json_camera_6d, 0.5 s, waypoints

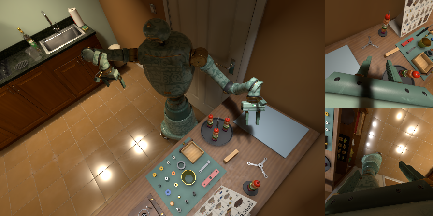R -298 -145 1049, 19 57 80, -94 -12 31, 110. L 508 83 930, 8 97 23, -98 3 21, 42. Base. Camera 1980, -19 -57 -80
{"right": {"position": [-0.298, -0.145, 1.049], "rotation": [-0.272, 0.813, -0.515, -0.944, -0.121, 0.307], "gripper": 0.110}, "left": {"position": [0.508, 0.083, 0.930], "rotation": [-0.192, 0.245, -0.950, -0.978, 0.031, 0.206], "gripper": 0.042}, "base": [0.000, 0.000, 0.000]}

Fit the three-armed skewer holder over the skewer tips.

{"right": {"position": [-0.298, -0.145, 1.049], "rotation": [-0.272, 0.813, -0.514, -0.944, -0.121, 0.307], "gripper": 0.110}, "left": {"position": [0.508, 0.083, 0.929], "rotation": [-0.192, 0.246, -0.950, -0.978, 0.031, 0.206], "gripper": 0.042}, "base": [0.037, 0.023, -0.074]}
